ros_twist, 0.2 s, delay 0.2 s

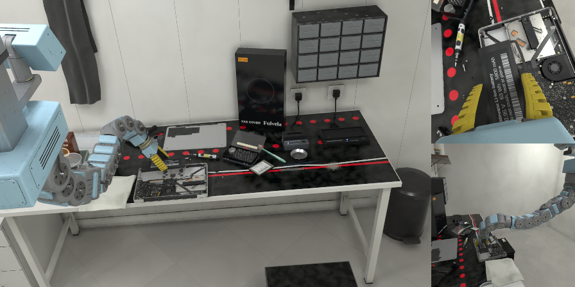R 765 -227 72, 0 -50 -87, -100 -1 0, 65. Base. Camera -820 -516 1259, 82 3 -57, -3 -100 -8

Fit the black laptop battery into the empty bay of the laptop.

twist: {linear: {x: -0.002, y: -0.008, z: -0.058}, angular: {x: -0.22, y: -0.01, z: -0.02}}
gripper: {position: 0.054}
cmd_vel: {linear: {x: 0.000, y: 0.000}, angular: {z: 0.00}}
